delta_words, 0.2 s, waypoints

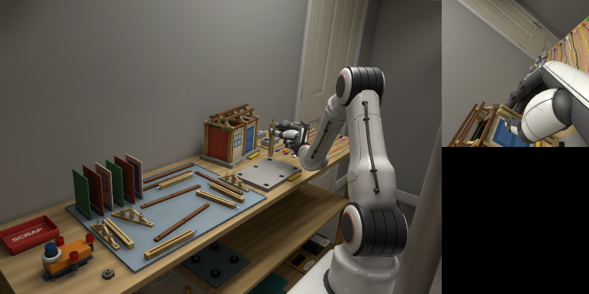R 253 450 1393, -75 0 66, 66 0 75, 12, tips 21 50 176, 33 84 178, 9 84 177, -14 60 80, -31 60 72. Base. Camera 616, 1 36 93, 100 -4 0

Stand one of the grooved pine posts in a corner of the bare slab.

R left 1 near 1 close 12t503526491i498487495m499488494r500500500l501500500 B500500500
